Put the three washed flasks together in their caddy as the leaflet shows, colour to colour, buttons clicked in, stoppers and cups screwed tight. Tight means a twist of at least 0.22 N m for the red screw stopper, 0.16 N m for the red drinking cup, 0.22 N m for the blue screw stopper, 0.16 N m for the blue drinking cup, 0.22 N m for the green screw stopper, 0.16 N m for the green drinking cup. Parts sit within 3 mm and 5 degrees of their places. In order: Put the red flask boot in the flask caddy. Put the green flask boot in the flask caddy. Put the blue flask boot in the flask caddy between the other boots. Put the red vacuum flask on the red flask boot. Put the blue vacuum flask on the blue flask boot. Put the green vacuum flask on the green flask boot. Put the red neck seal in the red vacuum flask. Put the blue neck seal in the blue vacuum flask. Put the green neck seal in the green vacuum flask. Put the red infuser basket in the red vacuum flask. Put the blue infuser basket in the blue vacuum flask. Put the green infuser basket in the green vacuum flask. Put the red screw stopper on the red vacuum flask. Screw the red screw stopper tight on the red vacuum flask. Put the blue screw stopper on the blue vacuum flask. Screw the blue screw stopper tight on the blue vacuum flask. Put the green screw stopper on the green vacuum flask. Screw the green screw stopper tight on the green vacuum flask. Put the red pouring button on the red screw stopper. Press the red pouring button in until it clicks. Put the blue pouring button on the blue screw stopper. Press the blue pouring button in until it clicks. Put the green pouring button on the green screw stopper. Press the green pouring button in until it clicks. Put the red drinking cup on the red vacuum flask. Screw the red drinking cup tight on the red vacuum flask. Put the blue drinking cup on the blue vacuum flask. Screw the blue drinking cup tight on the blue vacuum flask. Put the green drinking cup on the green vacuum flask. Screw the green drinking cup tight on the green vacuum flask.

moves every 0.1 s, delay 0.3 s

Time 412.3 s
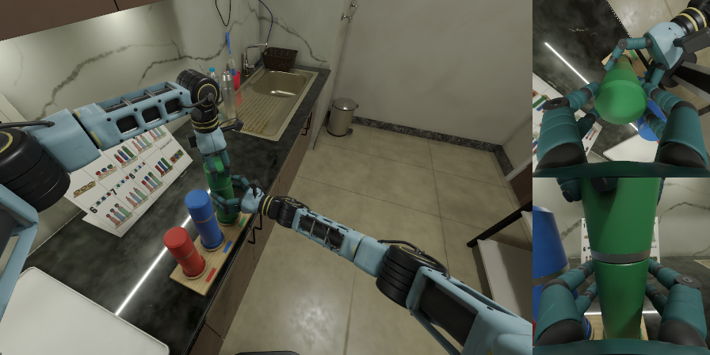C547 R467631357408500539539501592060t519462631i519538631m481538631r481462631e566603283 L466606358500600500516500401053t519534631i519465631m481466631r481533631e419550297

L500500499500535500500
L500500499500518500500
hold
L500500498500501500500
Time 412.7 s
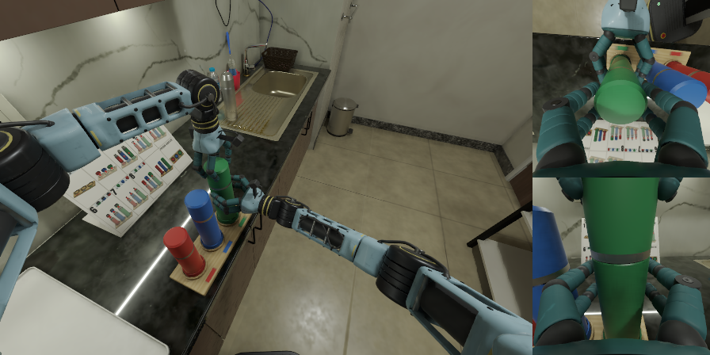C547 R467631357408500539539501592060t519462631i519538631m481538631r481462631e566603283 L466606358500600500452500412053t519534631i519465631m481466631r481533631e419550297

hold
hold
L500499499t500495500i500507499m500507499r500492499
L500499499500496500500t500501500i500501500m500501500r500501500
L500499499500477500500t500502500i500498500m500498500r500502500
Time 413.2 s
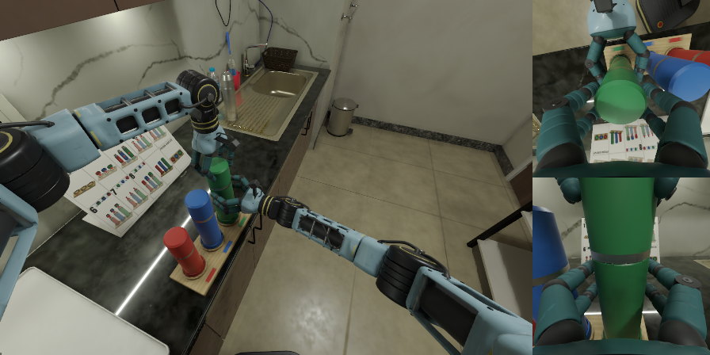C547 R467631357408500539539501592060t519462631i519538631m481538631r481462631e566603283 L466606358500600500447500415053t519534631i519464631m481465631r481533631e418550297

L500499499500455500500t500504500i500496500m500496500r500504500
L500499498500440500500t500506500i500494500m500494500r500507500
L501499498500435501500t500506500i500494500r500508500
L501499498500434501500t500504500i500497500r500505500
L501499499501434501500t500501500r500502500
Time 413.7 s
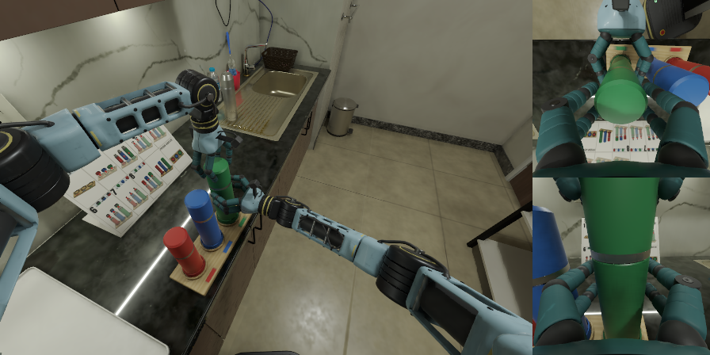C547 R467631357408500539539501592060t519462631i519538631m481538631r481462631e566603283 L465606358500600499489499401061t519538631i519461631m481462631r481537631e418550297

L500499499501434500500i500501500e501496500
L500500499501433500500
L500499498500433500500
L500499498500436500500
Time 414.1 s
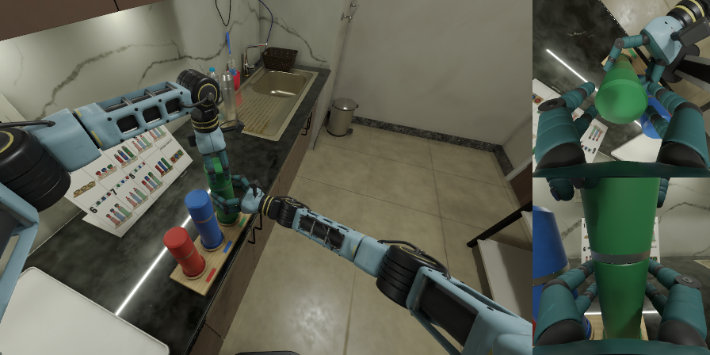C547 R467631357408500539539501592060t519462631i519538631m481538631r481462631e567603283 L466606358499600500566500425068t519542631i519458631m481459631r481542631e419549297

L500499498500446500500
L500500498500458500500
L501500498500475501500
hold
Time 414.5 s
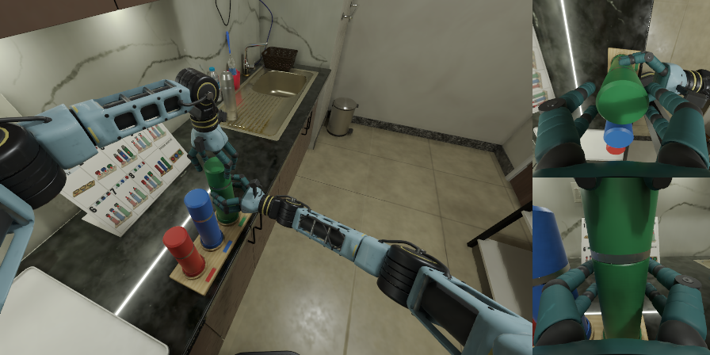C547 R467630357408500539539501592060t519462631i519538631m481538631r481462631e567603283 L466605358500600500600500494067t519542631i519458631m481459631r481542631e418548297

L501499499
hold
hold
hold
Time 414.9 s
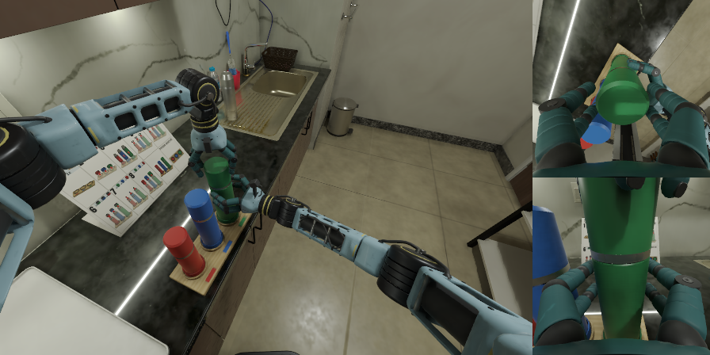C547 R467630357408500539539501592060t519462631i519538631m481538631r481462631e567603283 L466606358499600499599501516067t519542631i519458631m481459631r481542631e419548297

hold
hold
L501499498
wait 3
Lt500494500i500505500m500505500r500495500
hold
Li500505500m500505500
Lt500495500i500505500m500505500r500495500
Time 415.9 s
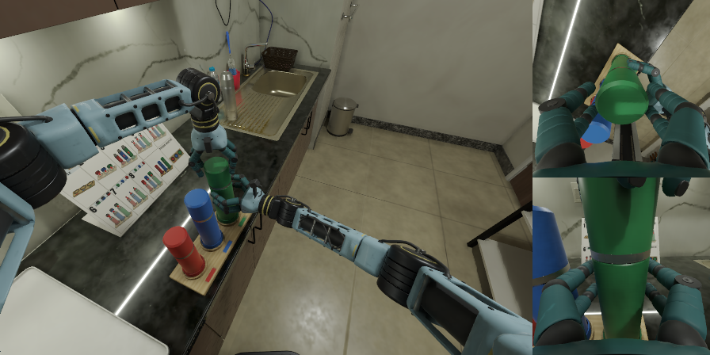C547 R467630357408500539539501592060t519462631i519538631m481538631r481462631e567603283 L466605358499600499599501516063t519539631i519460631m481460631r481540631e419548297

Lt500500501i500505500m500505500r500495500
Li500505500m500505500r500495500
Lt500497500
Lt500489498i500512498m500512498r500487498
L500499498500510500500t500483497i500521496m500521496r500478496
L500500498500528499500t500483496i500524494m500524494r500475494
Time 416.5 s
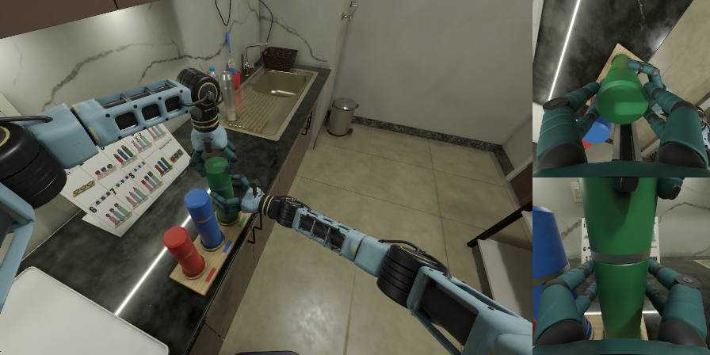C547 R467630357408500539539501592060t519462631i519538631m481538631r481462631e567603283 L466605358499600499599501516055t519536631i519465631m481465631r481536631e419548297

L500500498500544499500
L500500499500553500500
L500500499500555500500
L500500499500555500500
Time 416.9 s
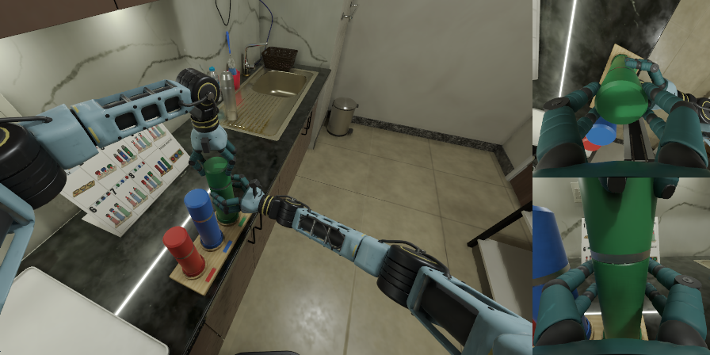C547 R467630357408500539539500592060t519462631i519538631m481538631r481462631e567603283 L466606358500600499599500487051t519534631i519466631m481466631r481534631e419548297

L500500498500555499500
L500500498500555499500
L500500498500550499500
L500499499500541500500
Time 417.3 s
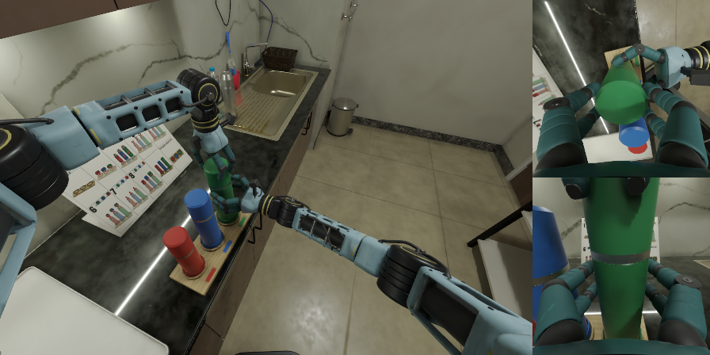C547 R467630357408500539539501592060t519461631i519538631m481538631r481462631e567603283 L466606358499600500562500422051t519534630i519466631m481466631r481534631e419549297

L501499499500528500500
Rt500526495i500465489m500465489r500538489 L501499499500516500500
hold
hold
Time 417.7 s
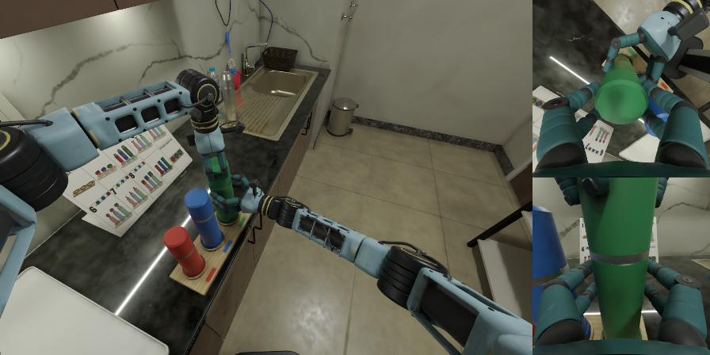C547 R467630358409501541541501591060t519460631i519536631m481536630r481460632e567603282 L466606358499600500525500403051t521533630i519466631m481467631r481533631e418549297

hold
R501499497t500520497i500474494m500473494r500530493 Lt499489499i501518497m501517497r501483497
R503499496t500507500i500491499m500491499r500511499 L501497498t499496499i500506499m500506499r500494499
R508501494t500499500i500501500m500501500r500499500 L501490498t500501500i500499500m500499500r500501500
R516503491t500497500i500503500m500503500r500497500 L501480498t500503500i500497500m500497500r500503500
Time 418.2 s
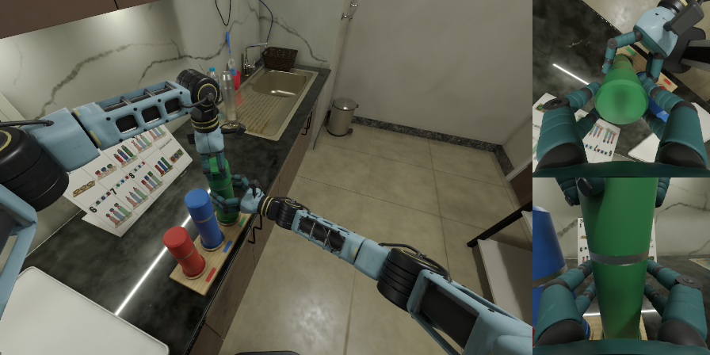C547 R467630358409500542542501591060t519460631i519536630m481537630r481460632e567604282 L466606358500600500522500402051t521533630i519466631m481467631r481534631e419549297

R527505487t500495500i500504500m500504500r500495500 L501467498500503500500t500505500i500495500m500495500r500505500
R537506483t500491500i500511501m500511501r500490500 L501461496t499516500i500483500m500483500r500516500
R544507480t500494500i500510501m500510501r500494500 L504463489t498515500i500486500m500484500r500515500
R546509480i500507501m500507501 L508469481t497510500i500490500m500488500r500511500
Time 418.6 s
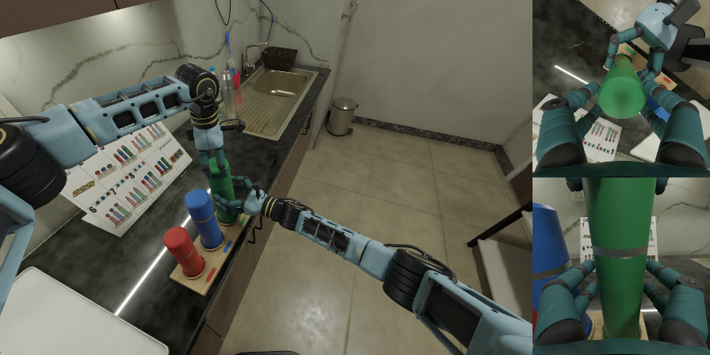C547 R472631355408501540540501592066t519457631i519539630m481540630r481458632e572604280 L466600357500600500519500402057t522536630i519463631m481464631r481537631e419547297

R544509480r500499499 L514479467m500496500r500504500e491487495
R540508482 L519487455
R531505486e519499484 L524494443
R522504490 L526496438
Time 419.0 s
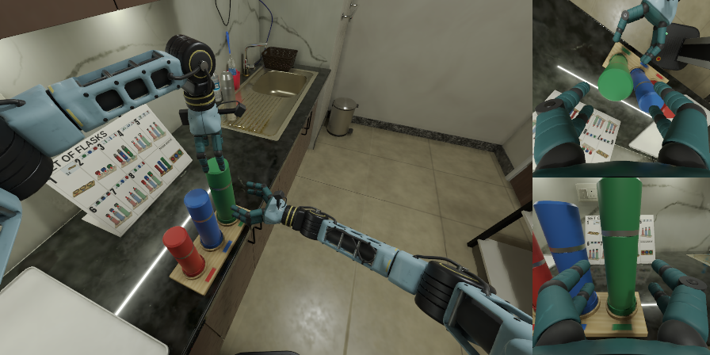C547 R489635348408501539539501592081t519451631i519549631m481549631r481452631e585604274 L469588350500600501518501402083t519550631i519450631m481450631r481550631e416542296

R512502494 L525497440
L521497447
L516498460
L511499471
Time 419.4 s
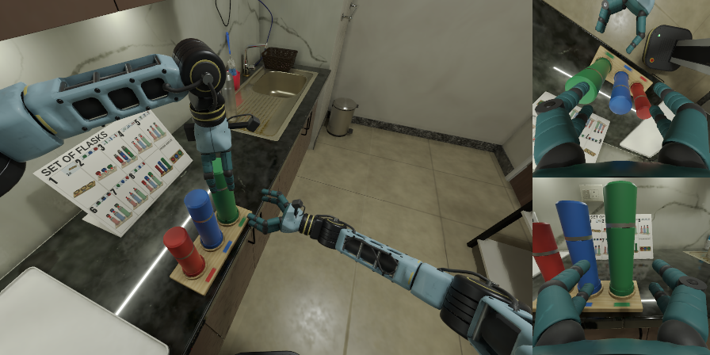C547 R497637345408500539539501592081t519451631i519549631m481549631r481451631e591604270 L478587330499600501518501402084t519550631i519450631m481450631r481550631e411540293

L506499483
R500500499 L503499492
hold
hold
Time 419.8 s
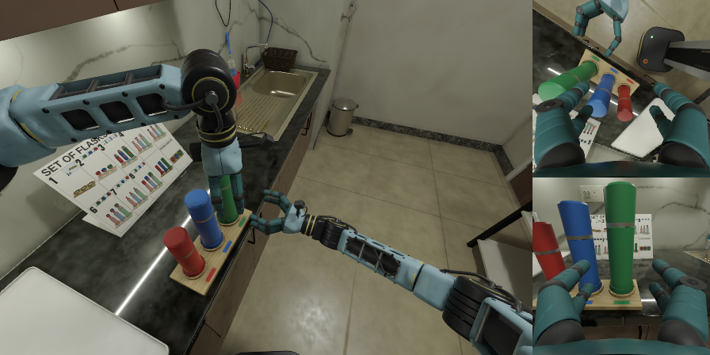C547 R497637345408500539539501592081t519451631i519549631m481549631r481451631e592604269 L482586320499600500518501402084t519550631i519450631m481450631r481550631e411539293

hold
hold
hold
R499499499
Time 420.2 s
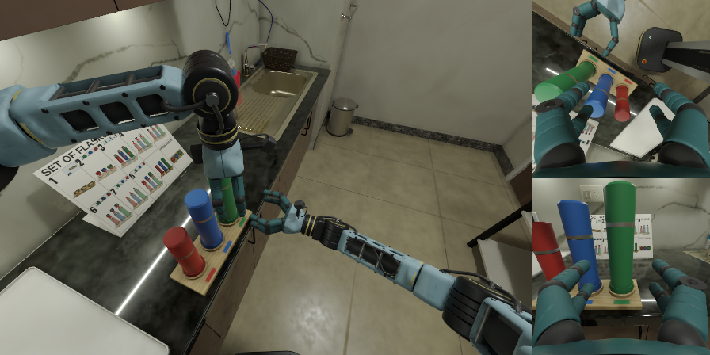C547 R497637345408500539539501592081t519451631i519549631m481549631r481451631e592604269 L482586320500600500518500402084t519550631i519450631m481450631r481550631e411539293

hold
hold
hold
hold
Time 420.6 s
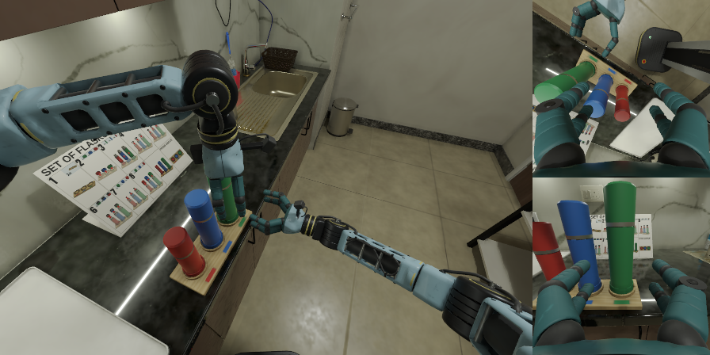C547 R497637345408500539539501592081t519451631i519549631m481549631r481451631e591604269 L482586320500600500518500402084t519550631i519450631m481450631r481550631e411539293

hold
hold
hold
hold
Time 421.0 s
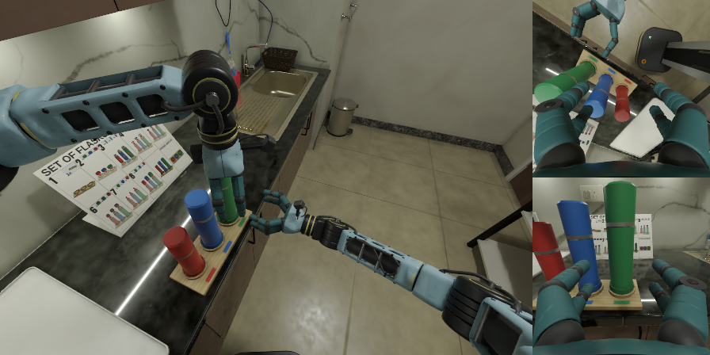C547 R497637345408500539539501592081t519451631i519549631m481549631r481451631e591604269 L482586320500600500518500402084t519550631i519450631m481450631r481550631e411539293

done
